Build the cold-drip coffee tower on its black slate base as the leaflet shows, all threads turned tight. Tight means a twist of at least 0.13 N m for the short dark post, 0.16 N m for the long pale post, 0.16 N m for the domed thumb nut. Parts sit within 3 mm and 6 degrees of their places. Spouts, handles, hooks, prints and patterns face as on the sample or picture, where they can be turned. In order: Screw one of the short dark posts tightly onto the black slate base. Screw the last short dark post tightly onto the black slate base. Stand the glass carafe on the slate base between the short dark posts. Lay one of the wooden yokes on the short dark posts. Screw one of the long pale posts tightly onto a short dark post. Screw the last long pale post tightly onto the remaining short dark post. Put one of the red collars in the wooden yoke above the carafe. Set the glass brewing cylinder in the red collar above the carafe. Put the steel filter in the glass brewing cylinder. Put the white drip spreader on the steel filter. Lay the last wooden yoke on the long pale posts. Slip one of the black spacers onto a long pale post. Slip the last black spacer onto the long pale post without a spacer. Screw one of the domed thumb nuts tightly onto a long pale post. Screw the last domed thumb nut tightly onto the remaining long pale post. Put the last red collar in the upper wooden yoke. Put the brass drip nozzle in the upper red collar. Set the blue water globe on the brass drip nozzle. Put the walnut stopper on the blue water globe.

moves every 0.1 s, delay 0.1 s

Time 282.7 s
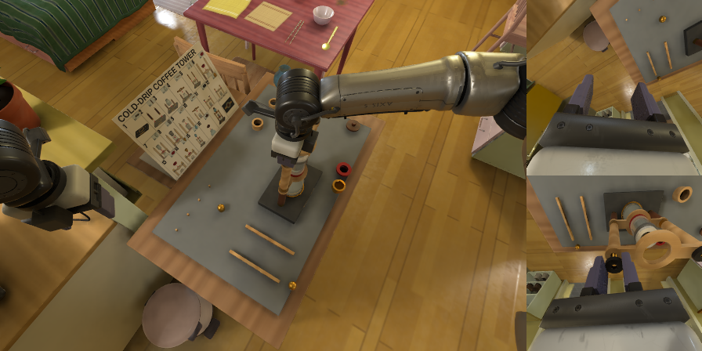C563 R512629323500600501537499593025e589562309 L423610283500600500595500530061e364565226 E485563

R500512500
R500510500
R500507500
R500504500
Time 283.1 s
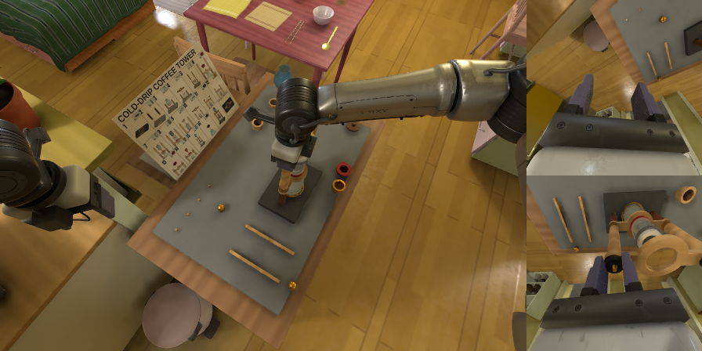C563 R512634323500600501537499593025e589565309 L423610283500600500595500530061e364565226 E485563

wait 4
R500501500500500500512
hold
hold
hold
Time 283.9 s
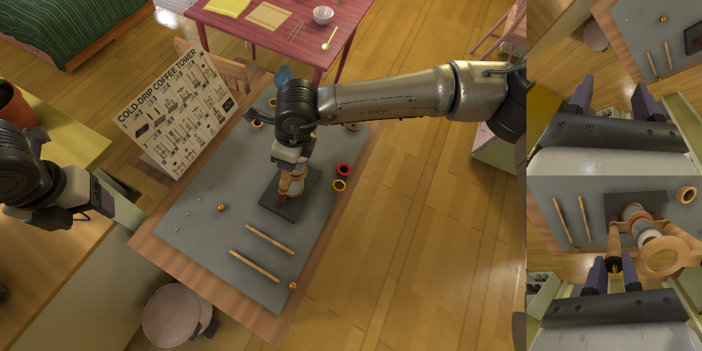C563 R512634323500600501537499593028e589565309 L423610283500600500595500530061e364565226 E485563

hold
R500500500
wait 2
R500494500
R500487500500500500503
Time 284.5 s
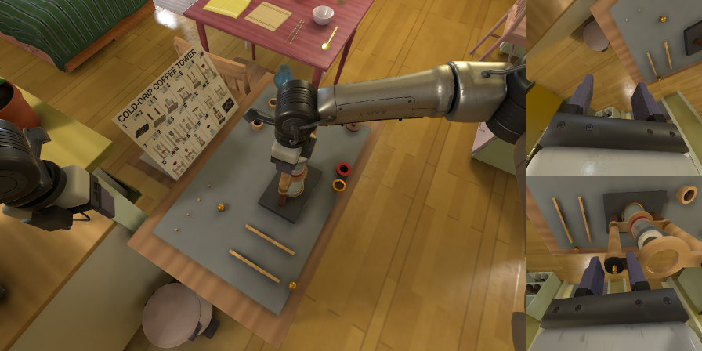C563 R512634323500600501537499593037e589565309 L423610283500600500595500530061e364565226 E485563

R497483502
R493484504500501500500
R485493509500502500500
R477506515500504500500
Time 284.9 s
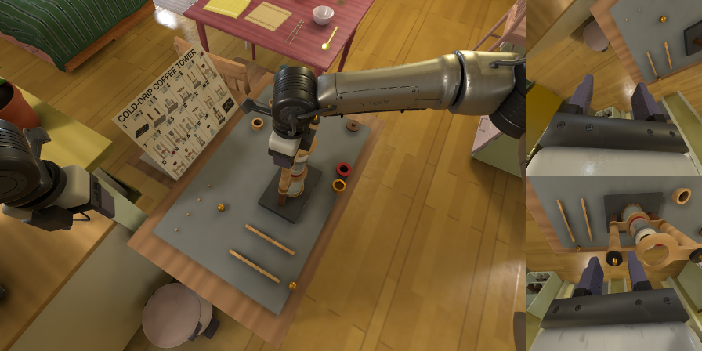C563 R510628325500600501537499593040e588563309 L423610283500600500595500530061e364565226 E485563

R468521520500506500500
R462530522500507500500e456516508
R457536518500507500500
R454539511500508500500
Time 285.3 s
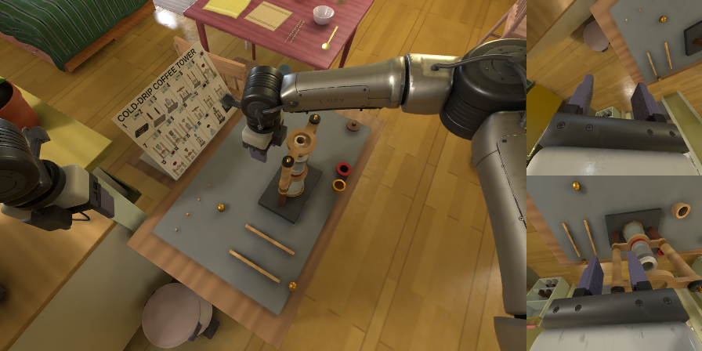C563 R495637333501600500545500589040e574567312 L423610283500600500595500530061e364565226 E485563

R453541499501508500500
R454541488501508500500
R458541479500508501500
R461542474500507501500
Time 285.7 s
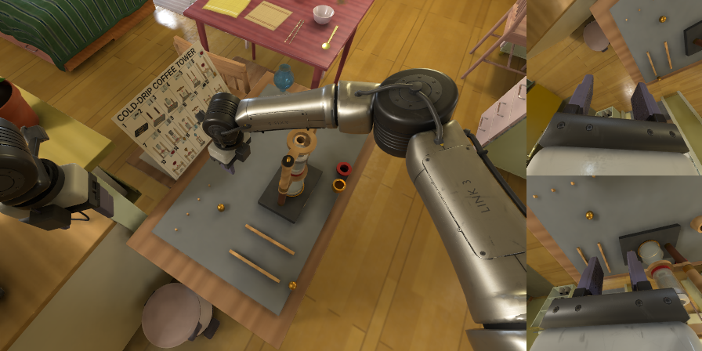C564 R478651333501600500557499582040e554576312 L424607286500600500596500528061e364562230 E485563

R467547475501506500500
R474551479501505500500
R485557487
R493559494
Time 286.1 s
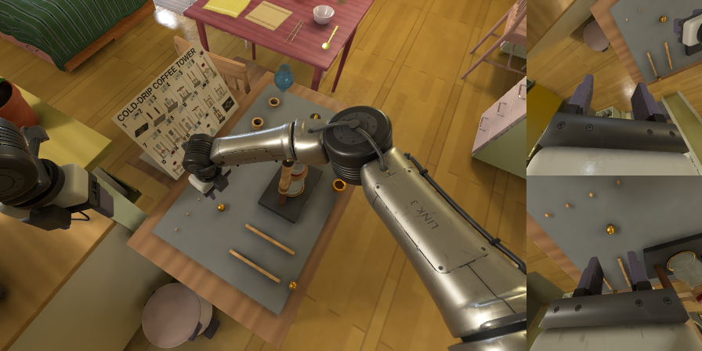C564 R465672323501600500564499577040e538589307 L424607286500600500596500528061e364562230 E485563

R498553498
R500544500
R501531501
R501519501
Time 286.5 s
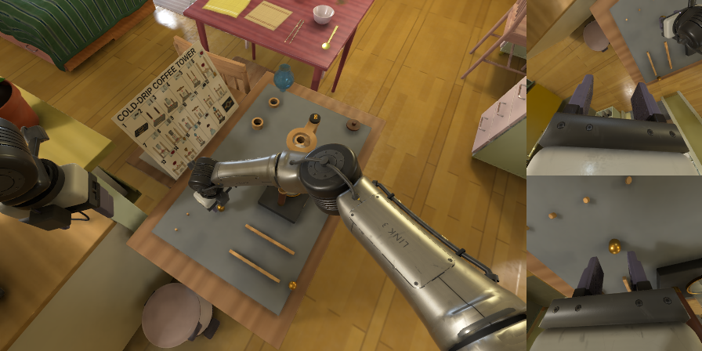C564 R464693322501600500564499577040e530604299 L424607286500600500596500528061e364562230 E485563

R500509501
hold
R500500500
hold
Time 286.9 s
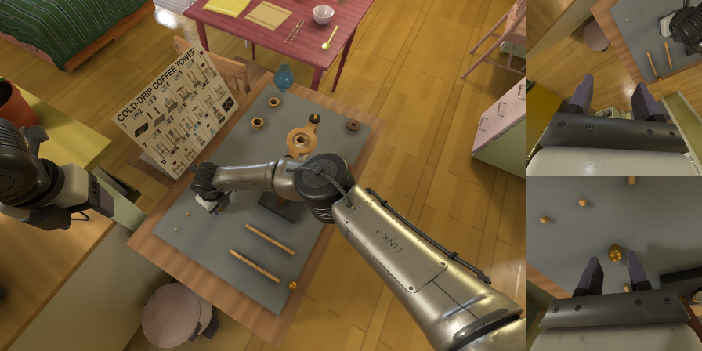C564 R464696322501600500563499577040e528608297 L424607286500600500596500528061e364562230 E485563

hold
hold
R501505500
R501510500
R501516500
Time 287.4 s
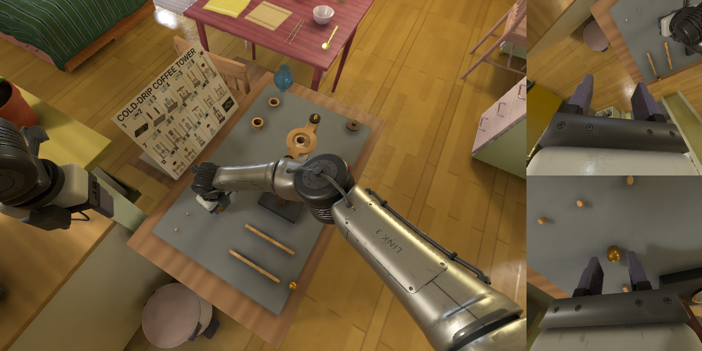C564 R464698323501600500564499577040e528608297 L424607286500600500596500528061e364562230 E485563

R500518500
R500516499
R500511499e492506489
R500506501e494503493
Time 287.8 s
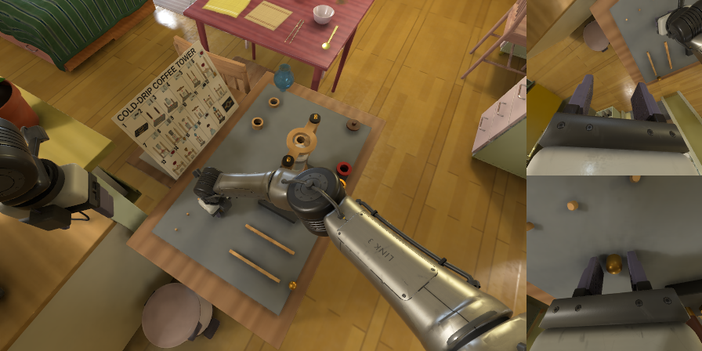C564 R464704322501600500564499577040e525613293 L424607286500600500596500528061e364562230 E485563

Re497501497
hold
R501499500500501500475
hold
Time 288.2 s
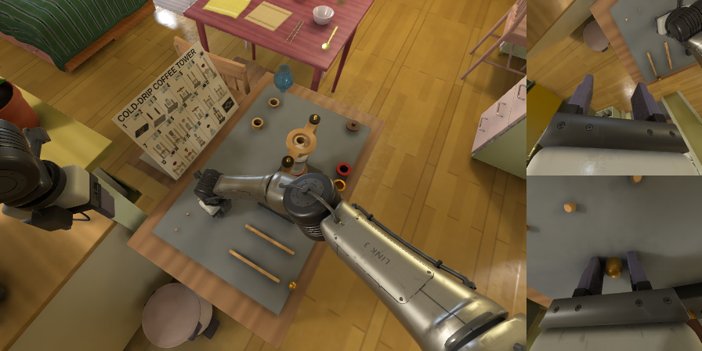C563 R463708320501600500562499578040e523617290 L423610283500600500595500530061e364565226 E485563

R500500500500500500500
hold
hold
hold
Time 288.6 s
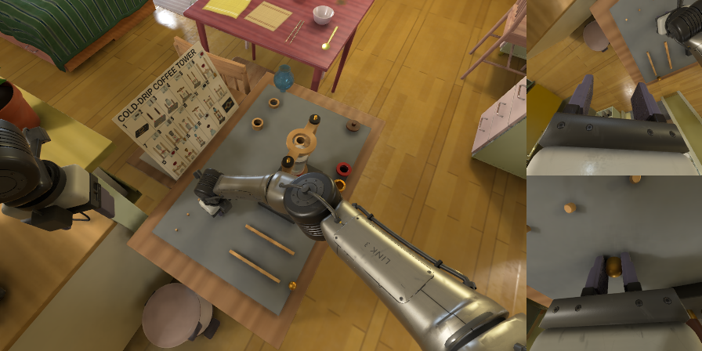C563 R462708320501600500563499578023e523617290 L423610283500600500595500530061e364565226 E485563

hold
R500500500500500500492
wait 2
R500494500
R500486500
R501474501
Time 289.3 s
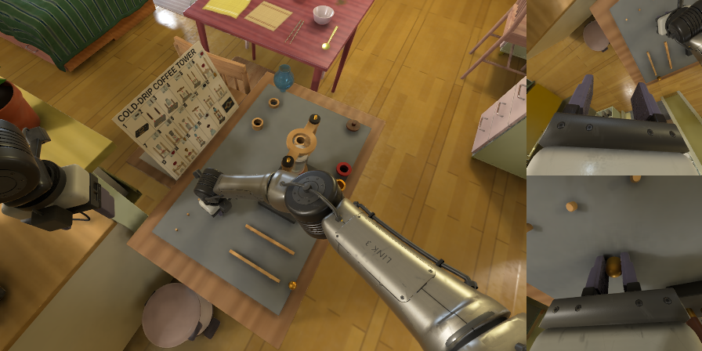C563 R462707320500600500563499578022e523616290 L423610283500600500595500530061e364565226 E485563

R500462500
R500449501
R500441501
R503437504
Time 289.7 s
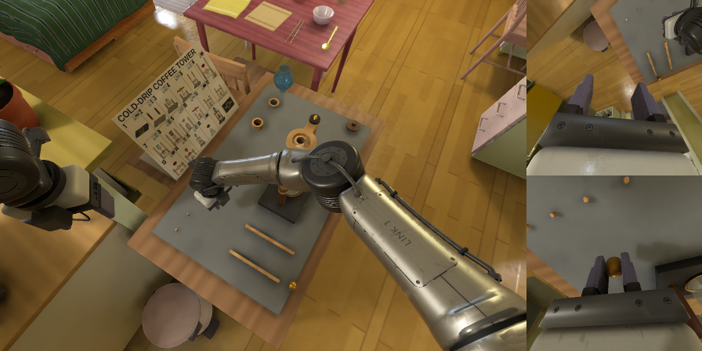C563 R463689320500600501563499578022e530605299 L423610283500600500595500530061e364565226 E485563

R506438508
R515444519499501500500
R523450530
R531457538500502500500
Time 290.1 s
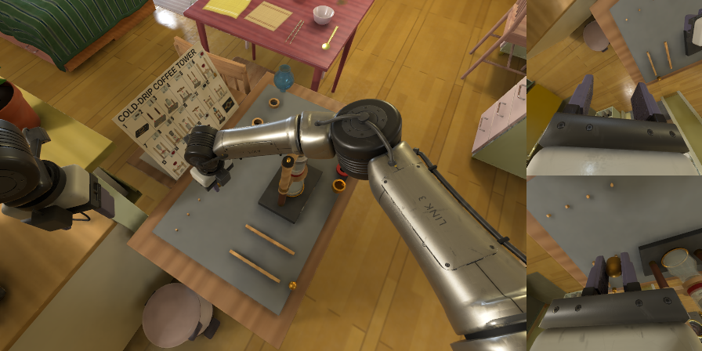C563 R467664326500600500563500578022e539589308 L423610283500600500595500530061e364565226 E485563

R534462541500502500500
R539467540
R542468538500502500500
R547468532
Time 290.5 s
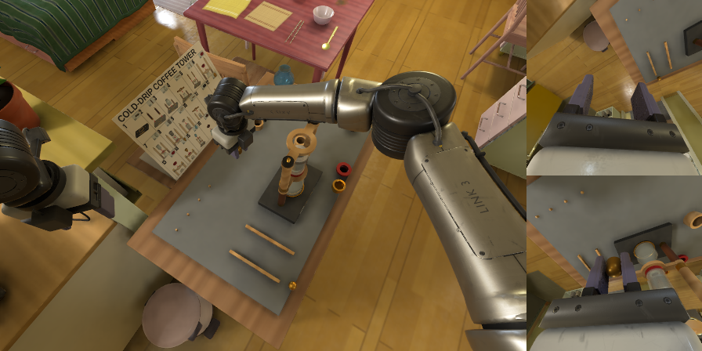C563 R482648343500600500565500576022e552579312 L423610283500600500595500530061e364565226 E485563

R550467525500502500500
R553467517500502500500
R555469511500502499500e548478495
R555471506500502499500e548478492
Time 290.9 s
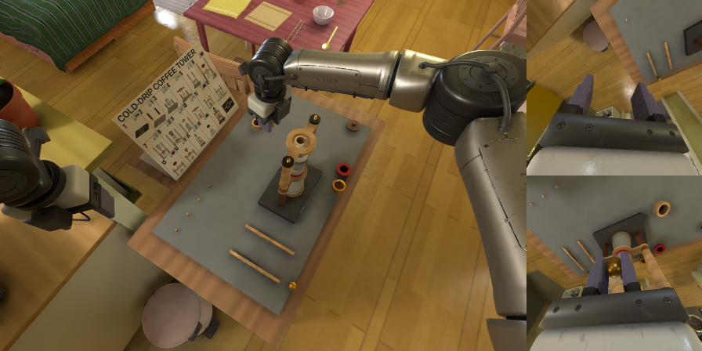C563 R504634353500600501567500574022e570571313 L423610283500600500595500530061e364565226 E485563

R553472503
R546480500499501500500
R536488500
R523500500500501500500
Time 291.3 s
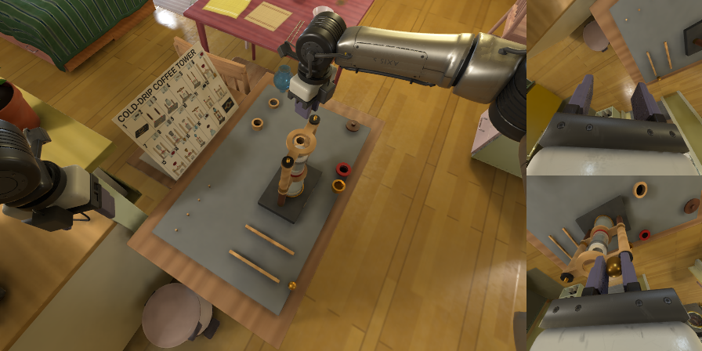C563 R525625354500600500569500573022e589564309 L423611283500600500595500530061e364565226 E485563

R512507501
R504508500
hold
hold
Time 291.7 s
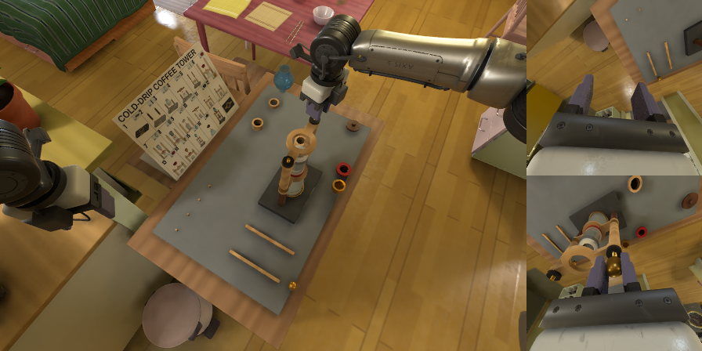C563 R530627354500600500569499572022e595565307 L423611283500600500595500530061e364565226 E485563

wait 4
R500503500
R500506500
R500509500
R500508500
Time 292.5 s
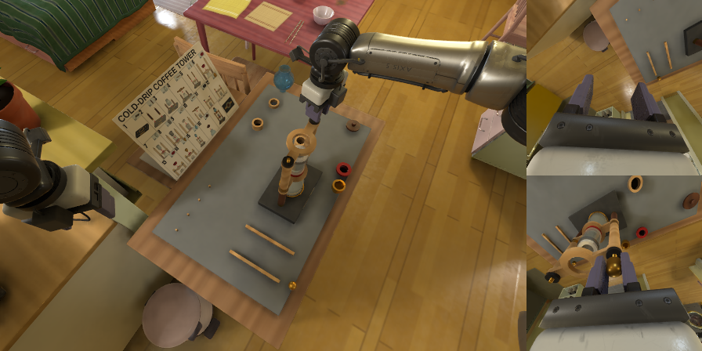C563 R530628354500600500569500572022e595565307 L423611283500600500595500530061e364565226 E485563

R500507500
R500506500
hold
hold
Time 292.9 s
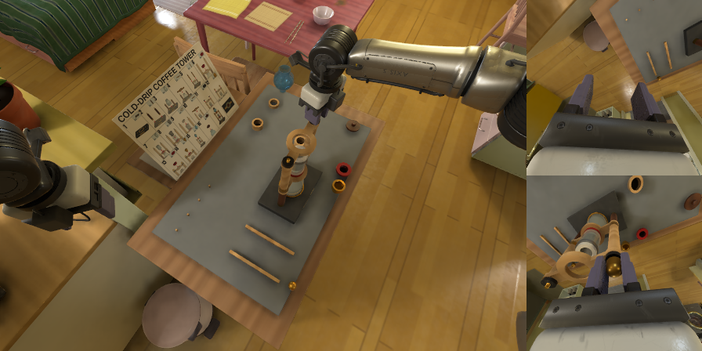C563 R530631355500600501569499572022e594567307 L423611283500600500595500530061e364565226 E485563

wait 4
R500501500500504500500
R500501500500522500500
R500501499500541500500e498498501
R500501499500551500500
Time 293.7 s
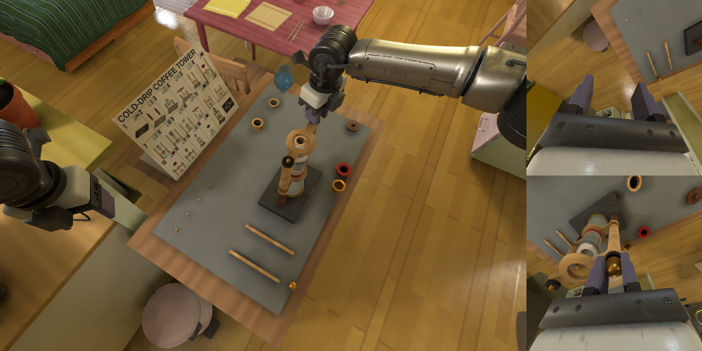C563 R530631355500600501578499562022e594567307 L423611283500600500595500530061e364565226 E485563

R500501499500553500500
R499501500499553500500e497497501
R499501500499553500500
R499501499500553500500
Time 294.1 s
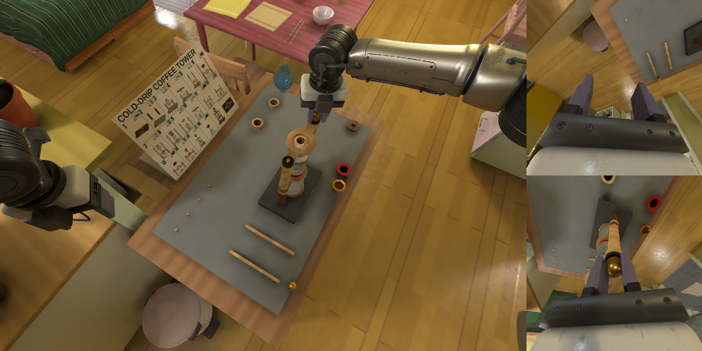C563 R530631355501600500600499491022e594566308 L423610283500600500595500530061e364565226 E485563

R500501499500553500500
R500501499500553500500
R499501500500553500500e499497500
R499501500500553500500
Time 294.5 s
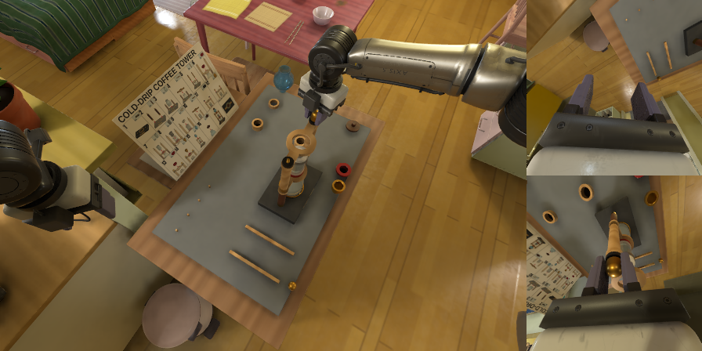C563 R530631355500600500564499423022e594566308 L423611283500600500595500530061e364565226 E485563

R499501499500553500500
R499501500500553500500e499497500
R499501500500553500500
R499501500500553500500
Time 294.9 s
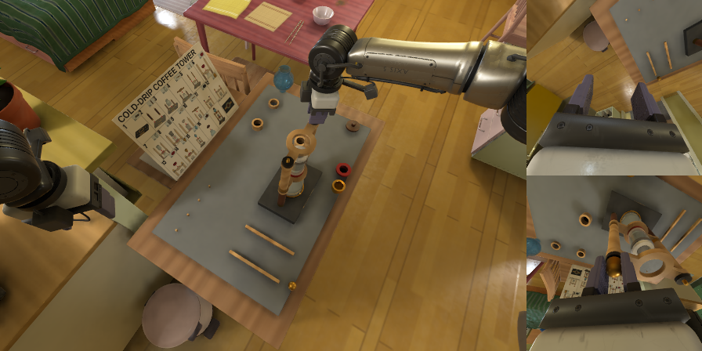C563 R530631355500600499492499400022e593564308 L423611283500600500595500530061e364565226 E485563

R499501500500553500500
R499501500500553500500e500495499
R499501500500553500500
R499501500500553500500
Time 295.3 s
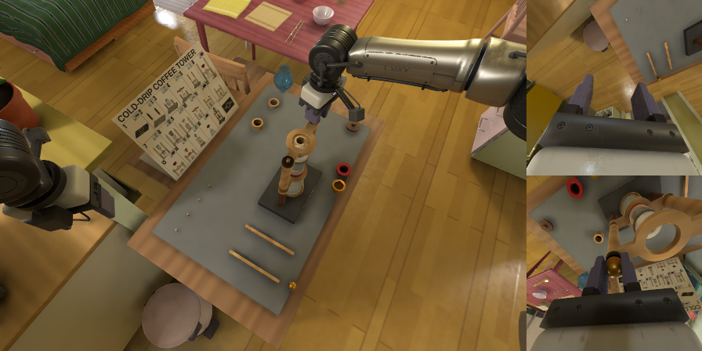C563 R530631354500600500424500435022e593563308 L423610283500600500595500530061e364565226 E485563

R499501500500553500500
R499501500500553500500
R499501500501554500500e498493500
R500501500501553500500
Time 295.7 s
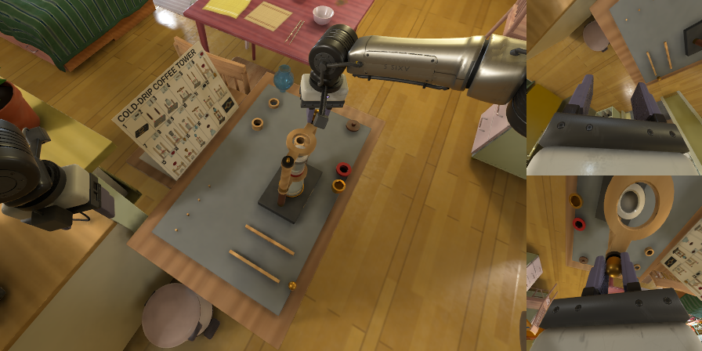C563 R530631354500600500400500508022e593562308 L423610283500600500595500530061e364565226 E485563

R500501500500553500500
R500501500500553500500
R499501500500553500500
R500501500500553500500
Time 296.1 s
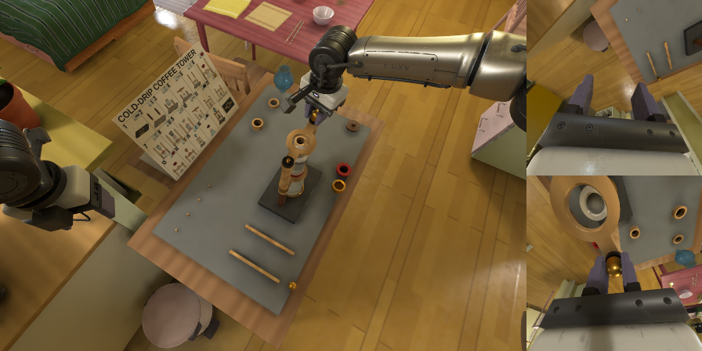C563 R530631354500600501435499576022e592560308 L423611283500600500595500530061e364565226 E485563

R500501500500553500500e497494500
R500501500500553500500
R500501500500550500510
R500501500500532500507
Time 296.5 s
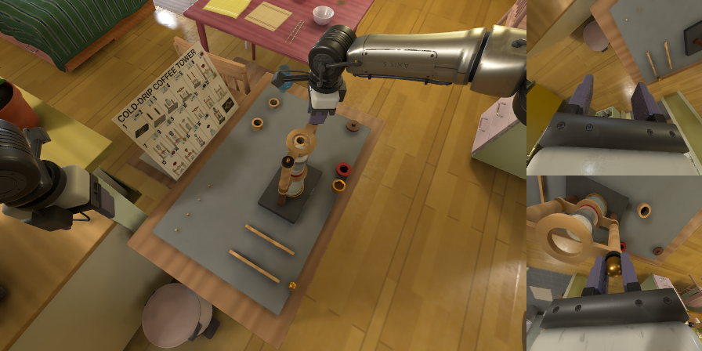C563 R530631355500600500508499600022e591557308 L423610283500600500595500530061e364565226 E485563

R500501500500512500500
hold
R500500500500496500500
R500499500500477500500
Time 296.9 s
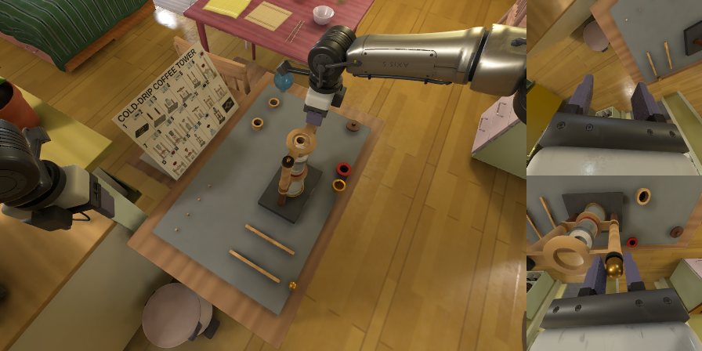C563 R530631354501600500536499593029e591557308 L423610283500600500595500530061e364565226 E485563

R500499500500458500500
R500500500500448500500
R500501500500447500500e501502500
R500500500500447500500
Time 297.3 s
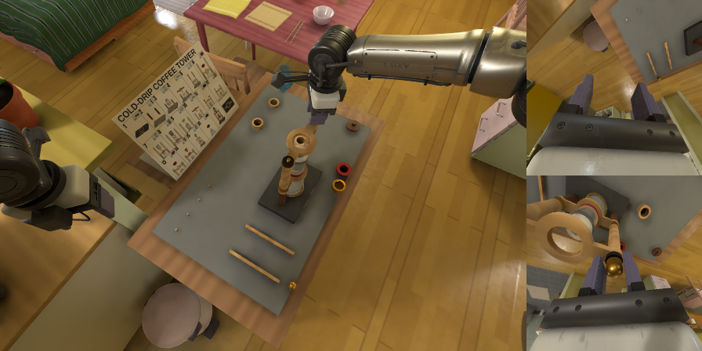C563 R530631355500600501485499599029e592559308 L423610283500600500595500530061e364565226 E485563

R500499500500446500500
R500500500500446500500
R500500500500446500500
R500500500500446500500
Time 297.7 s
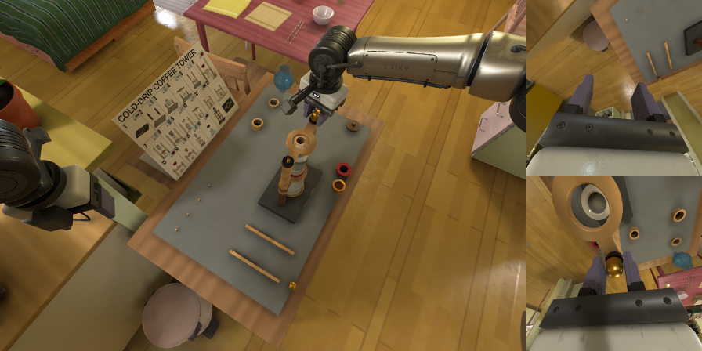C563 R530631354500600501419500559029e592560308 L423610283500600500595500530061e364565226 E485563

R500501500500446500500e502502499
R500500500500446500500
R500500500500447500500
R500500500500447500500
